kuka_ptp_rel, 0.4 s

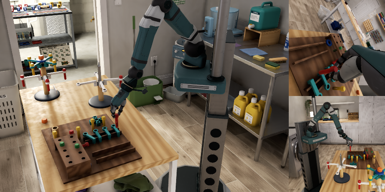R joints -42 35 126 -20 -20, 424 335 169, 19 -11 -98, 53 85 0, 8, tips 15 32 124, 16 65 125, 7 44 64. Torso joints 778. Base. Camera 62 1657 978, 14 -88 -46, -99 -16 0

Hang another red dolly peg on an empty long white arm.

PTP_REL {A1 11.28, A2 -9.14, A3 3.92, A4 5.23, A5 0.34}
GRIP(0.0)
SET_middle({middle_x 0.0, middle_y 1.0, middle_z -0.6})
